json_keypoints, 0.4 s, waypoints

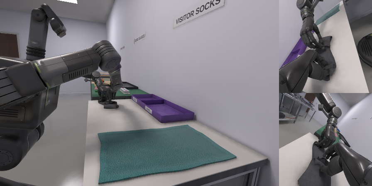R 389 319 868, -4 33 -94, -10 94 34, 27, tips 15 26 124, 21 68 125, 4 68 125, -13 68 122, -28 69 110. L 343 429 837, 4 -6 -100, -53 85 -7, 1, tips 16 -34 125, 21 -51 126, 4 -51 125, -13 -48 122, -28 -49 109. Base. Camera 321 -695 1109, 28 94 -18, 96 -28 4
{"right": {"points": [394.2, 278.8, 981.1, 391.3, 296.8, 860.2, 386.6, 340.8, 876.0], "thumb": [15.1, 25.7, 124.1], "index": [21.1, 67.5, 125.2], "middle": [4.1, 67.9, 125.3], "ring": [-13.0, 67.8, 121.9], "little": [-27.8, 69.1, 109.7]}, "left": {"points": [339.1, 435.8, 957.0, 337.6, 437.7, 836.6, 348.9, 419.6, 838.0], "thumb": [15.9, -34.4, 124.7], "index": [21.5, -50.7, 125.6], "middle": [3.6, -51.0, 124.9], "ring": [-12.8, -47.5, 121.7], "little": [-27.8, -48.6, 108.8]}, "base": [0.0, 0.0, 0.000]}

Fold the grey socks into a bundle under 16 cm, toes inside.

{"right": {"points": [396.1, 229.4, 1038.0, 393.1, 244.1, 916.6, 396.3, 288.6, 931.0], "thumb": [15.2, 25.7, 124.0], "index": [21.2, 68.1, 125.1], "middle": [4.3, 68.2, 125.1], "ring": [-13.0, 67.9, 121.8], "little": [-28.0, 69.1, 109.7]}, "left": {"points": [338.8, 435.8, 954.2, 337.4, 437.3, 833.8, 348.0, 420.3, 835.2], "thumb": [17.3, -56.6, 116.1], "index": [19.8, -39.0, 120.5], "middle": [4.6, -45.9, 122.7], "ring": [-12.8, -48.2, 121.6], "little": [-27.7, -49.0, 108.8]}, "base": [-0.1, 0.0, 0.000]}
